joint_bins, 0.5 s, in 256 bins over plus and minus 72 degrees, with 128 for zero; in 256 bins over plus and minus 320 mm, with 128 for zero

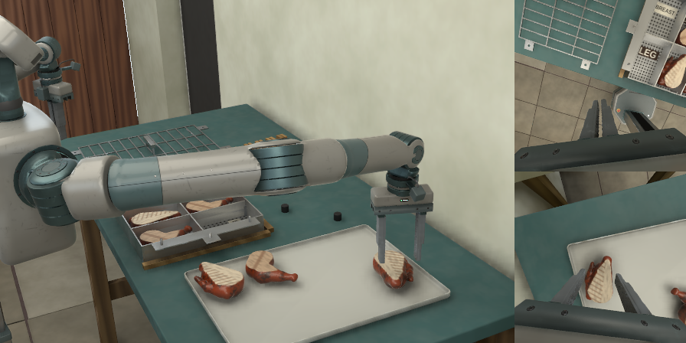R joints 102 42 -119 55 -71 78 128, 739 -485 87, 0 0 -100, -87 49 0, 71. L joints 132 103 -103 135 -76 115 55, 292 511 198, 0 0 -100, 32 -95 0, 7. Torso joints 770. Base. Camera -249 -1512 929, 47 78 -40, 84 -54 -5

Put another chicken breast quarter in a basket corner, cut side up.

124 128 128 126 128 125 128 165 128 128 128 128 128 128 128 17 128 128 128 128
